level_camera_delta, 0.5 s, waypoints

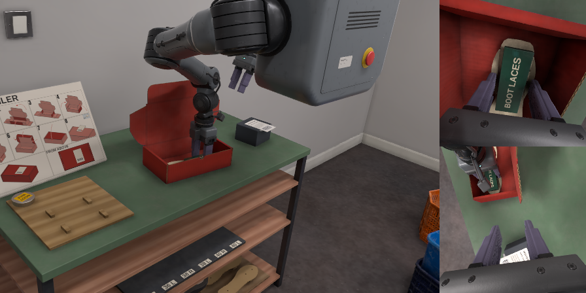R 107 467 1529, -29 93 -24, -63 0 78, 40. L -5 676 1350, -1 100 0, 62 0 -78, 55. Base. Camera 707, 4 42 91, 100 -9 0

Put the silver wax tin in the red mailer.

R500500500 L453421461500500500500 B500500500
